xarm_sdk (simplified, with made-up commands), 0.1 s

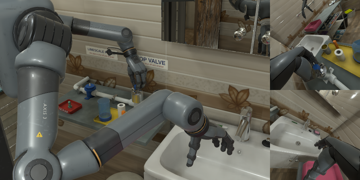R 389 -424 216, 0 1 -100, 100 0 0, 96, tips 17 -13 122, 29 106 123, 6 107 125, -18 107 121. L 568 185 126, 1 0 -100, -2 100 0, 16, tips 18 -31 123, 25 -64 124, 6 -62 124, -13 -42 57. Base. Camera -158 -917 819, 48 74 -48, 82 -57 -5
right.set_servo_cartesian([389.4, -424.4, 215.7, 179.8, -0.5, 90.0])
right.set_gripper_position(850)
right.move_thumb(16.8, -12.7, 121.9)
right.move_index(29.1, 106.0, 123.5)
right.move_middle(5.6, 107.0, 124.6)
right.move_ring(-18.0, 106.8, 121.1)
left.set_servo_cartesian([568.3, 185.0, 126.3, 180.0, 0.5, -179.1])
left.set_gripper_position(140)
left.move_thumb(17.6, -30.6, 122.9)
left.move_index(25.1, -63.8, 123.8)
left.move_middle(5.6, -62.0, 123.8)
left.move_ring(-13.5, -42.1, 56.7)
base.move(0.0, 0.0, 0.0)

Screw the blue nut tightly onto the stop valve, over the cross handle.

right.set_servo_cartesian([389.1, -425.0, 215.8, 179.7, -0.5, 90.0])
left.set_servo_cartesian([568.5, 184.0, 127.2, 180.0, 0.5, -178.6])
left.set_gripper_position(10)
left.move_thumb(18.6, -44.6, 118.9)
left.move_index(25.1, -57.8, 121.8)
left.move_middle(5.6, -56.0, 121.8)
left.move_ring(-13.3, -41.4, 57.1)
